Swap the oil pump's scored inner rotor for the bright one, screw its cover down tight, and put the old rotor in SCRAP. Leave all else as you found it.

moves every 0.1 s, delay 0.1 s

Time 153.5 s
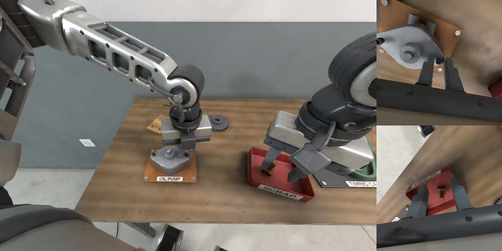C544 R547564286500600500417500556040e612502254 L498580306500600500594500534019e432498319 E519544

L500500500500449500481
L500500500500490500500
L500500500500534500500
L500500500500555500500
L500500500500559500500
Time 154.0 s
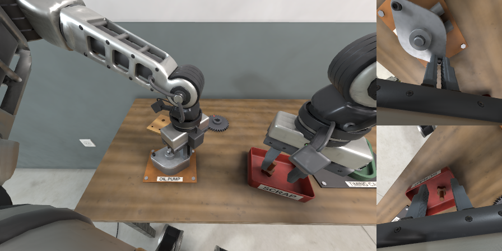C544 R547564286500600500417500556040e612502254 L498580306500600500587500550008e432498319 E519544

L501500500500559500500e497508503
L501500501500559500500
L501500501500559500500
L501500501500559500500e498506502
L501500500500559499500
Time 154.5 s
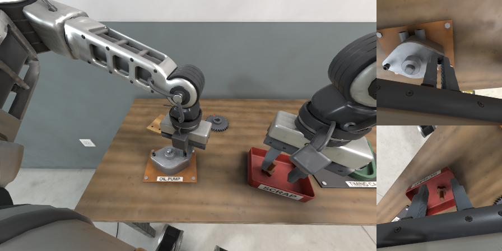C544 R547564286500600500417500556040e612502254 L498580306499600500583501444008e431503320 E519544

L501500500500559499500
L501500500500559500500e499506502
L501500500500558500500
L501500500500559500500
L501500500500559500500e500504501
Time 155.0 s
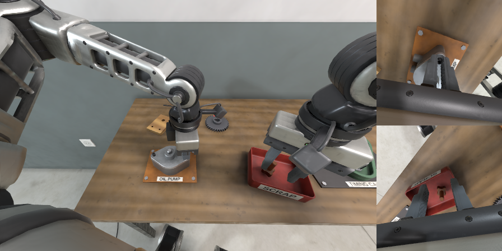C544 R547564286500600500417500556040e612502254 L498580306500600500488500401008e430507321 E519544

L501500500499559500500
L501500500499559500500
L501500500500559500500e499507502
L501500500500559500500
L501500500500559500500e499503501
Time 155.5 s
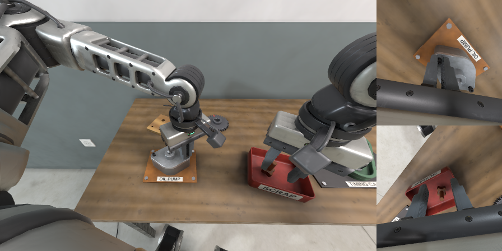C544 R547564286500600500417500556040e612502254 L498580306500600500405500467008e429510322 E519544

L501500500500558500500
L501500499500558500500
L501500500499559500500e498505501
L501500500499559500500
L501500500500559500500
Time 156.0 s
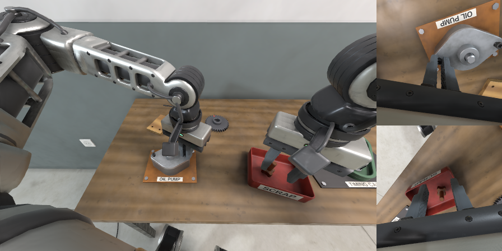C544 R547565286500600500417500556040e612502254 L498580306500600500428500570008e429512323 E519544

L500500500500559500500e501502500
L500500500500555500500
L500500500500534500500
L500500500500512500500
hold
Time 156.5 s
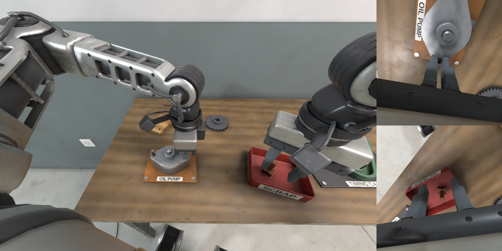C544 R547564286500600500417500556040e612502254 L498580306500600500505500600008e429513323 E519544

hold
L500500500500475500511
L500500500500451500500e501495499
L500500500500442500500
L500500500500441500500
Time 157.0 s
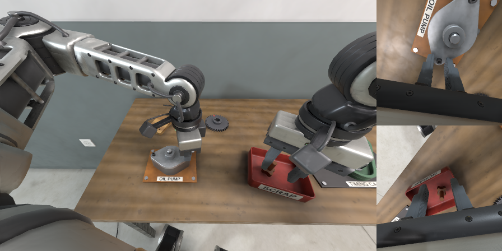C544 R547564286500600500417500556040e612502254 L498580306500600500460500592019e429512323 E519544

L500500500500441500500
L500500500500441500500e501494499
L500500500500441500500
L500500500500442500500
L500500500500442500500e500495499
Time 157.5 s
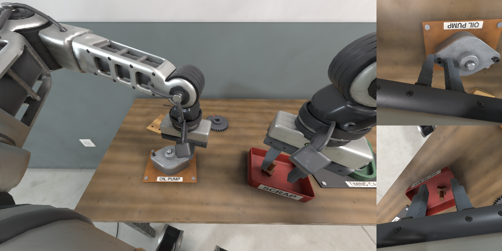C544 R547564286500600500417500556040e612502254 L498580306500600500400500505019e429510322 E519544

L500500500500441500500
L500500500500441500500e501493498
L500500500500441500500
L500500500500441500500
L500500500500441500500e500494499
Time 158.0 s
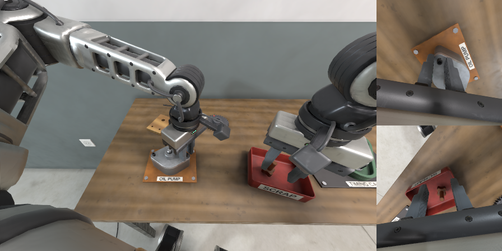C544 R547564286500600500417500556040e612502254 L498580306500600500451500413019e430507322 E519544

L500500500500441500500
L500500500501441500500
L500500500500441500500e501493498
L500500500500441500500
L500500500500441500500e503491497
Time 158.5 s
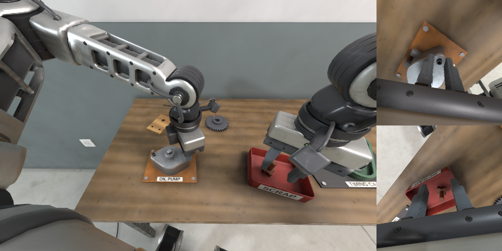C544 R547564286500600500417500556040e612502254 L498580307500600500556500417019e430504321 E519544

L500500500500441500500
L501499500500442500500
L500500500500442500500
L500500500500441500500e503490497
L500500499500441500500
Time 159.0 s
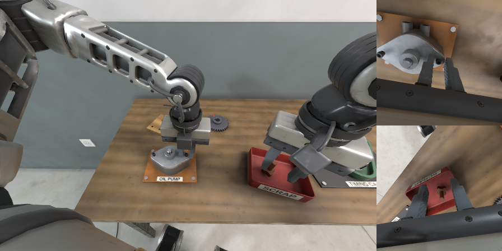C544 R547564286500600500417500556040e612502254 L498580306500600500599500513019e432499319 E519544

L500500500500441500500
L500500500500449500481
L500500500500490500500e501497499
L500500500500534500500
L500500500500555500500
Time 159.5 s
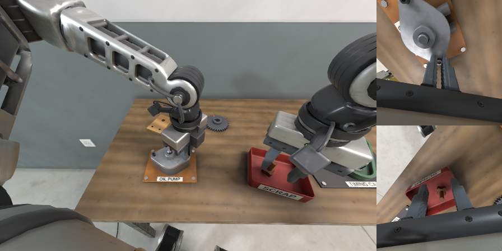C544 R547564286500600500417500556040e612502254 L498580306500600500574500567009e432498319 E519544

L500500501500559500500
L501500501500559500500e499506502
L501500501500559500500
L501500501500559500500
L501500501500559499500
